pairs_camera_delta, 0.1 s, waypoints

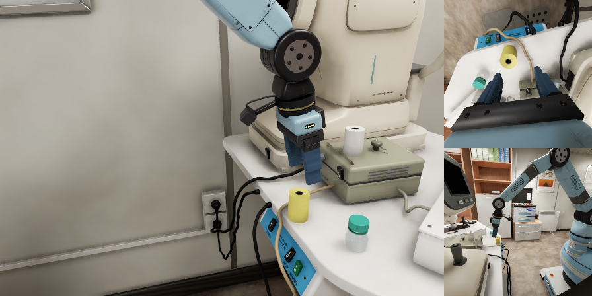R 160 39 620, 22 88 43, -22 -38 90, 66. Camera 393, -5 -92 -40

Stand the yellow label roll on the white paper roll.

position x=-6 y=+12 z=-8 rotation rx=-0.4 ry=-0.1 rz=+0.4
